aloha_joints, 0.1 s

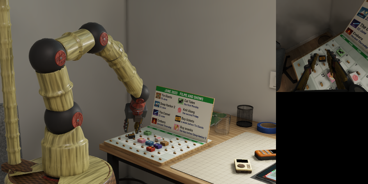R joints -1 -16 87 65 -114 -30 -102, 633 135 66, 44 46 -77, 73 -69 0, 37. Torso joints 118. Base. Camera -1053 -1011 785, 81 53 -26, 55 -84 -1
[-0.011, -0.271, 1.524, 1.136, -1.982, -0.526, -1.777, 0.28, 0.118, 0.000, 0.000, 0.000]

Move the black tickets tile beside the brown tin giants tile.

[-0.010, -0.268, 1.539, 1.120, -1.968, -0.529, -1.801, 0.28, 0.118, 0.000, 0.000, 0.000]
